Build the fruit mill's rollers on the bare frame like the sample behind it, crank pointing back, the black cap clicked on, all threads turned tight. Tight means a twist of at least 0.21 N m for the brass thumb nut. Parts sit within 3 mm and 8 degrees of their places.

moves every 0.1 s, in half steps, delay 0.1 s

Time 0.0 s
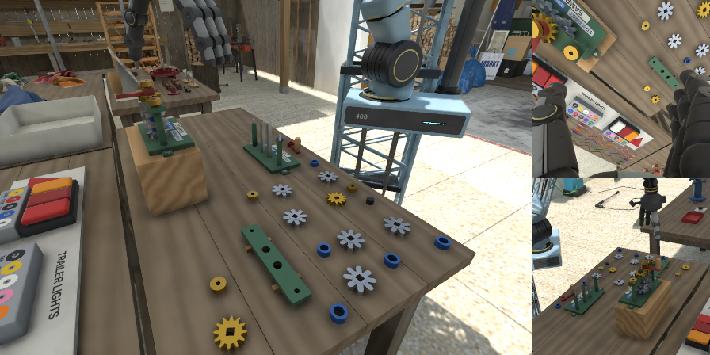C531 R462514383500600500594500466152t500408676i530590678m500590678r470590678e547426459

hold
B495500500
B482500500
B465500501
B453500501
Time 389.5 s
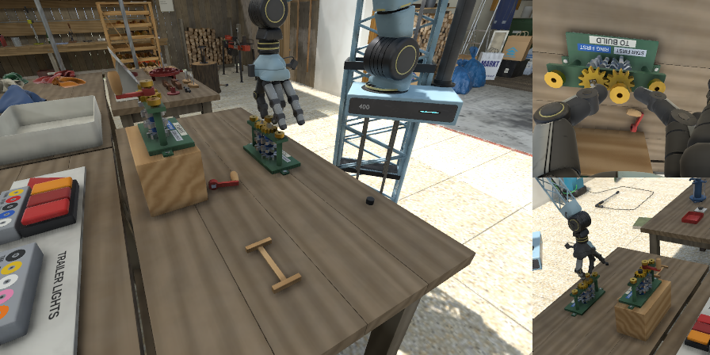C531 R504569455500600500546500411037t500468676i530621660m500529678r470620661e577417492

R502500501500588500500r500502498
R500500500500588500500
R500500500500588500500
R500500500500588500500
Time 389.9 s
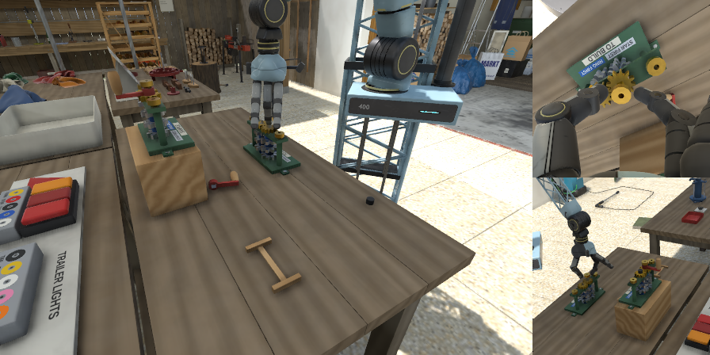C531 R504569455500600500485500401037t500469676i530625657m500529678r470624657e578417490

R502500501500588500500
R500500500500588500500
R500500500500588500500e502500496
R500500500500588500500
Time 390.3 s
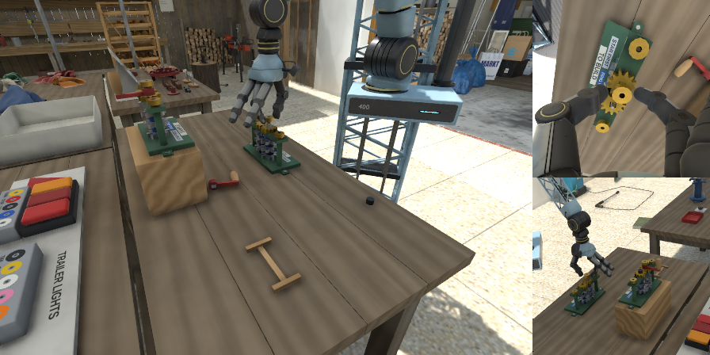C531 R504568455500600500429500430037t500469676i530625657m500529678r470625657e579417488

R499500502500588500500
R501500498500588500500
R501500498500588500500
R500498500500590500500
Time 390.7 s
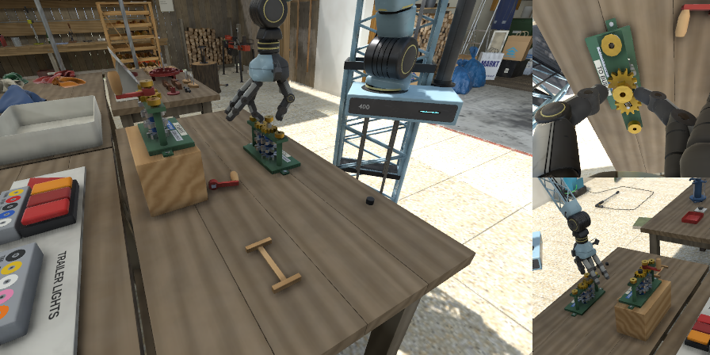C531 R504569455500600500401500486037t500469676i530625657m500529678r470625657e580417487

R501498503500590500500
R500500500500592500500
R500500500500592500500
R500500500502592501500
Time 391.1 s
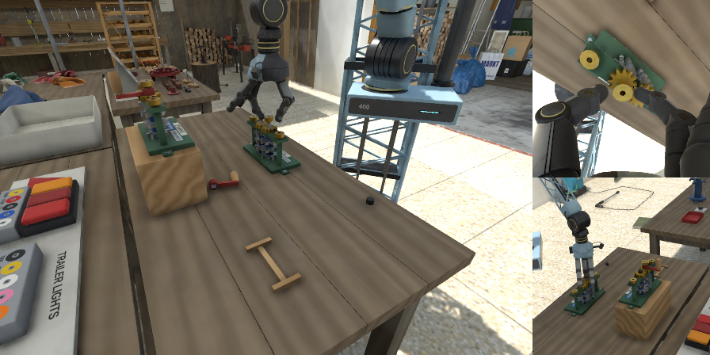C531 R504568455500600500413500549037t500469676i530625657m500529678r470625657e581417484

R500500500500592500500
R500500500500592500500
R500500500500592500500
R500500500500592500500
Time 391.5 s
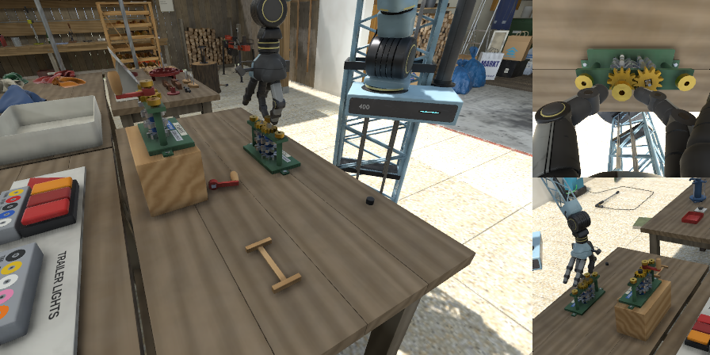C531 R504568455500600500462500593037t500469676i530625657m500529678r470625657e582418481

R500500500500592500500
R499500502500590500500
R500500500500564500500
R500500500500530500500
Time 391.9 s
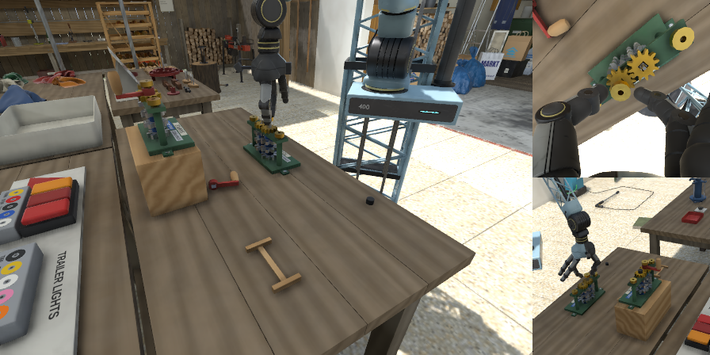C531 R504568455500600500527500596037t500469676i530625657m500529678r470625657e584418477

hold
hold
R500500500500496500500t500501500
R500500500500494500500t500504500m500496500
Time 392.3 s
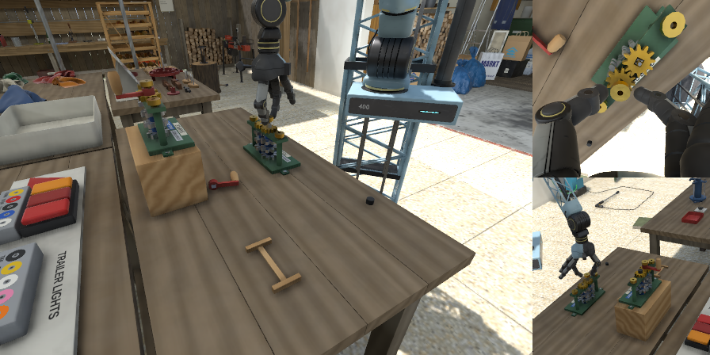C531 R504568455500600500540500592037t500469676i530625657m500529678r470625657e584418477

R500500500500494500500t500505500m500495500
R500500500500494500500t500505500
Rt500505500m500495500
R500500500500492500500t500499500m500495500
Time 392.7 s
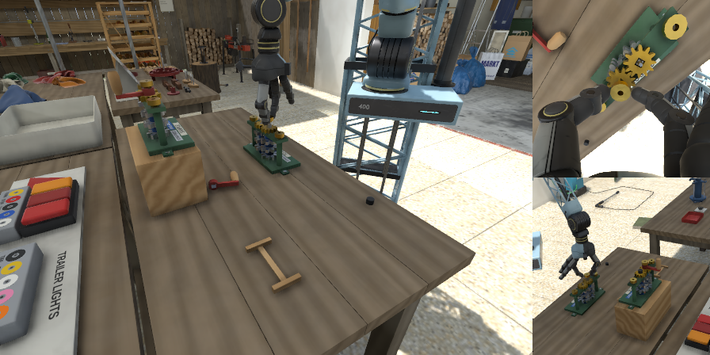C531 R504568455500600500536500593029t500472676i530625657m500525678r470625657e584418477

R502500501500472500500t500499500m500495500
R502500501500448500500t500504499m500496499r500499501
R500500500500428500500t500511497i500496503m500489496r500495504
R498500499500416500500t500515495i500492507m500482493r500493506
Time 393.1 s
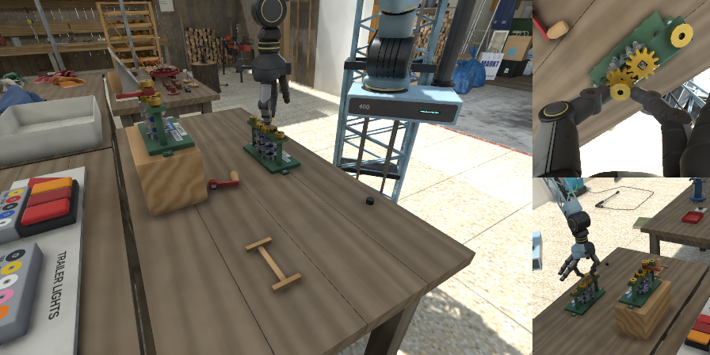C531 R504568456500600500517500598026t500472676i530625657m500522678r470624657e584418478

R498500499500410500500t500514495i500493506m500481492r500492506
R498498499500408500500t500514496i500492506m500479492r500492506
R497498497500406500500i500492506r500492506
R497498497500406500500i500492506r500492505
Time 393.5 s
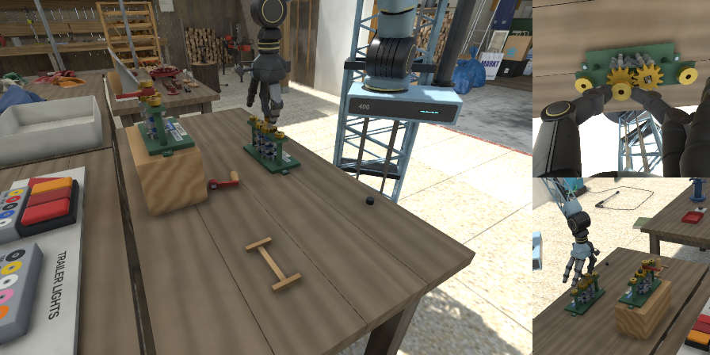C531 R504569456500600500456500590023t500476675i530616664m500522678r470616664e582418481

R499498497500408500500i500492505r500492505
R500500496498408499500i500494504r500492505
R500500496498408499500r500492505
R500498496498408499500t500512496i500496502r500492504
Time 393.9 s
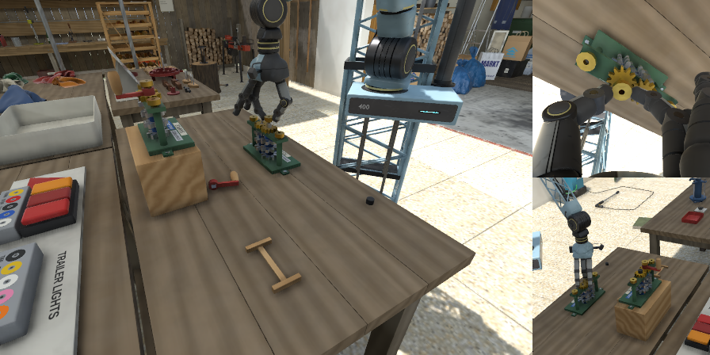C531 R504568456500600501410500543023t500477676i530606671m500523678r470606670e581417484

R501500494500408500500i500497501r500492504
R502500495500410500500
R503498493500412500500i500496502r500496502
R505500494498412499500i500494503
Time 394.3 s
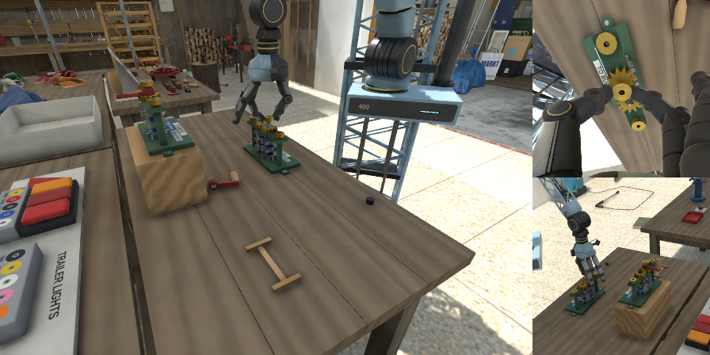C531 R504568456500600501402500479023t500477676i530603673m500523678r470597675e580417486

R505500494498410499500
R507500494501410498500
R507500494501410498500i500497501m500478491
R507500494501410498500
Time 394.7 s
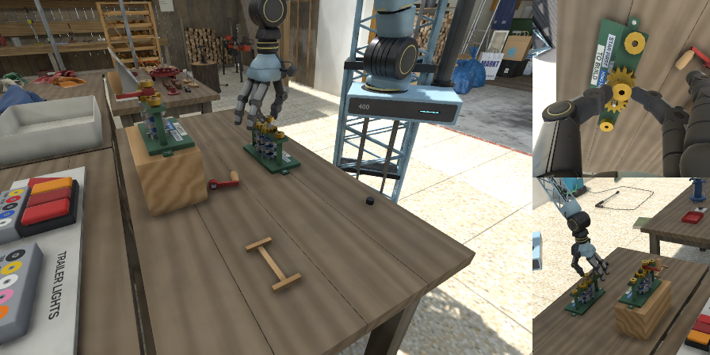C531 R503568456499600500434499425023t500477676i530597675m500523678r470595676e579417489

R509500495501410498500
R509500495501412498500
R510500498499412497500
R509500500499412497500
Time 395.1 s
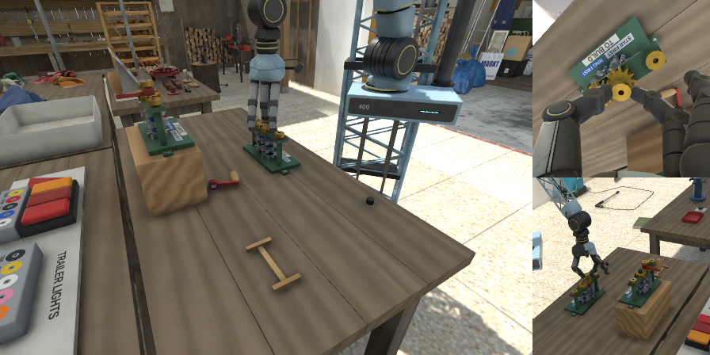C531 R503568455499600500492500400023t500476676i530595676m500522678r470595676e577417491

R509500500500410500500
R509500500500410500500
R511500500501412498500
R508500501501412498500
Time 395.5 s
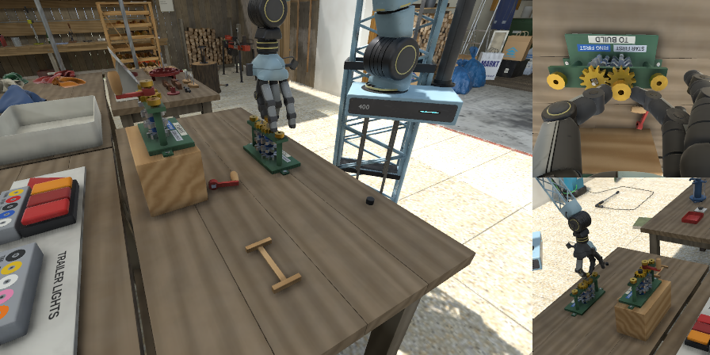C531 R503568455499600500553500415023t500476676i530595676m500522678r470595676e577417493

R508500501501412498500
R507500503501412498500
R506500505501412498500
R505500504500410500500
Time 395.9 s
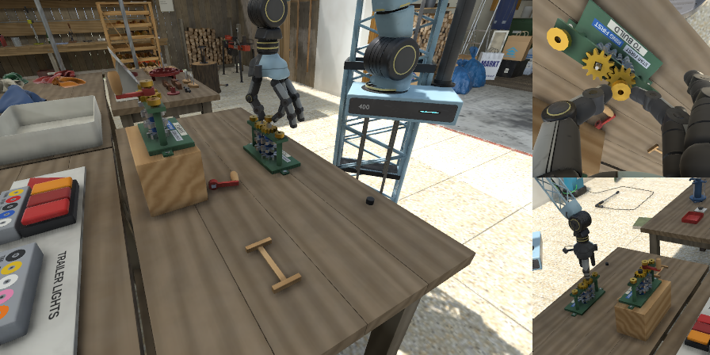C531 R503568454500600500593500463023t500475676i530595676m500521678r470595676e575417495

R505500504500420500500
R503500503501454498500
hold
hold
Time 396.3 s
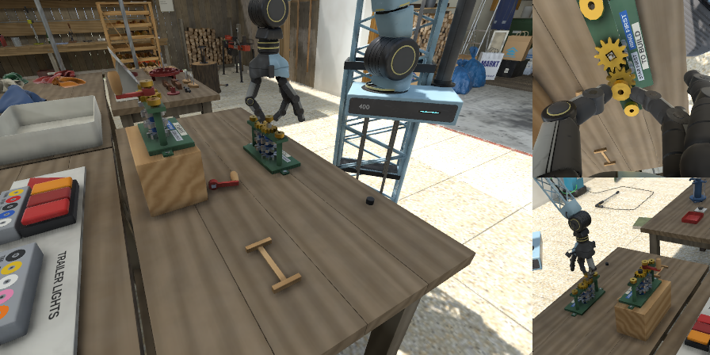C531 R504568454500600500599500515023t500475676i530595676m500521678r470595676e575417496

Rt500512495m500481493
R502500505500508500500t500506498m500491497
R502500505500528500500t500499500m500500501
R502500505500550500500m500501500
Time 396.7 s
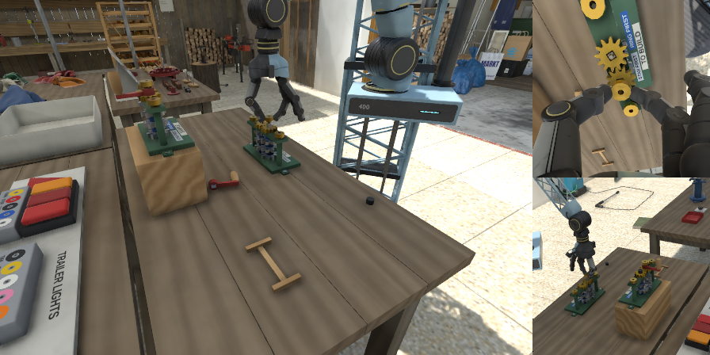C531 R504568454500600500599500514023t500475676i530595676m500522678r470595676e575417496

R502500505500572500500
R503500503501584498500t500500499m500501499
R502500501501590498500t500499500m500502500
R500500500500590500500t500495500i500505497m500505500r500505497
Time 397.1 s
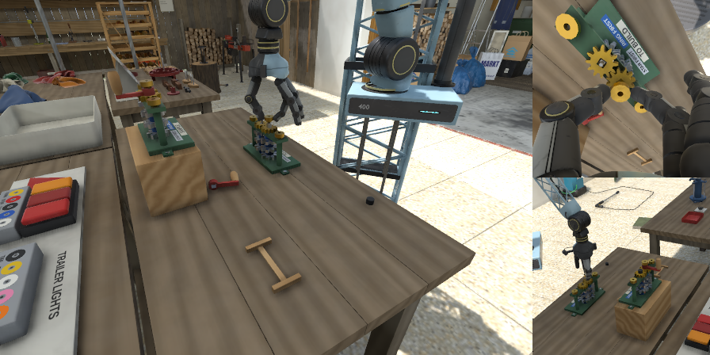C531 R504568455500600500595500470027t500473676i530595676m500523678r470595676e576417495

R500500500500590500500i500516491m500505500r500515492
R502500501500590500500t500496499i500520488r500517491
R500500500500588500500t500499499i500519488r500520487
R500500500500588500500i500514490r500515489
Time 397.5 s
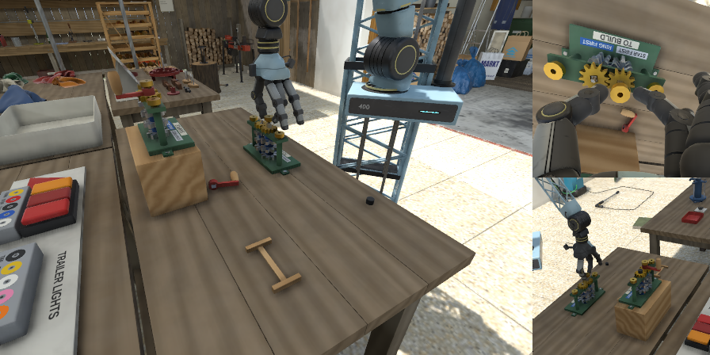C531 R504568455500600500558500418036t500468676i530609669m500528678r470608669e577417493

R500500500500588500500i500509493r500511492
R500500500500588500500i500505496r500506495
R502500501500588500500i500503497
R502498501500590500500
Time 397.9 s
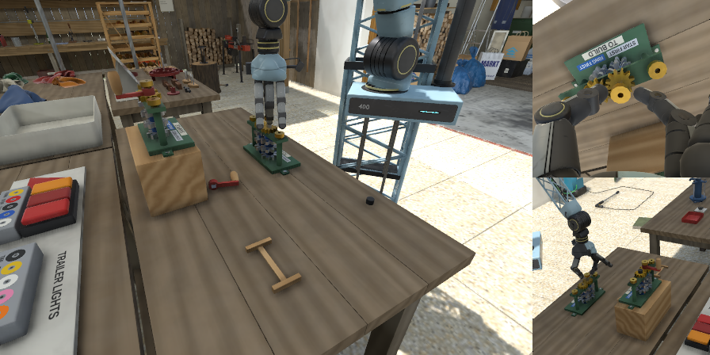C531 R504568455500600500498500400037t500469676i530623658m500529678r470623658e578417491

R500500500500590500500r500501499
R500500500500588500500
R500500500500588500500
R500500500500588500500e502500496
